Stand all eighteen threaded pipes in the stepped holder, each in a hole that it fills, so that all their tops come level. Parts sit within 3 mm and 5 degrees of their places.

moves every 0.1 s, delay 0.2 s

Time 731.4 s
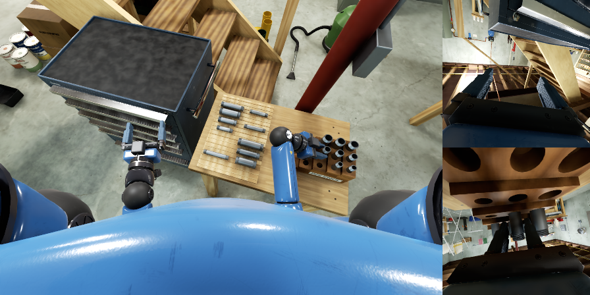C566 R597674322587550498502500600035e550653243 L434633328491505599400500491094e448634190 E500566

R465494511512500517500
R459498514514500521493
R457500515514500523500
R456501516513499524500
R456502517512497524500
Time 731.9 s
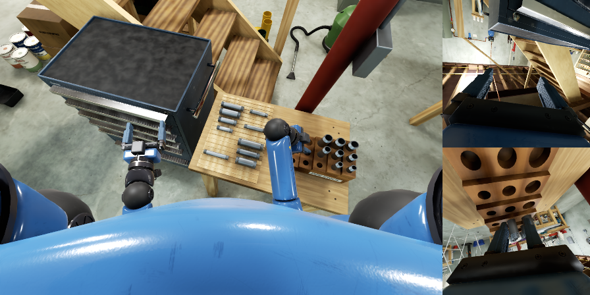C566 R579671327569572510506481598035e550653246 L434633328491505599400500491094e448634190 E500566

R457503518511496524500
R458503518510496524500
R458504517508496524500
R458505517506496524500
R458505517504496524500
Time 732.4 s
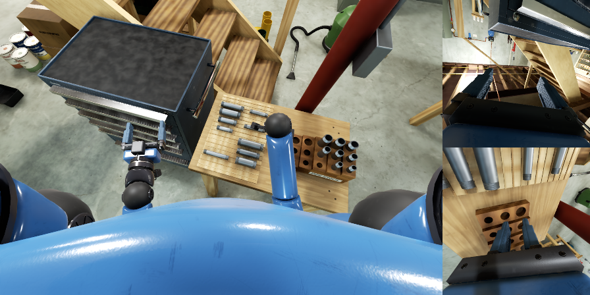C566 R555673336530591529512466593028e550653248 L434633328491505599400500491094e448634190 E500566

R458505517502495524500
R459506517501495524500
R460507517499496524500
R460506517497497524500
R460507517496498524500
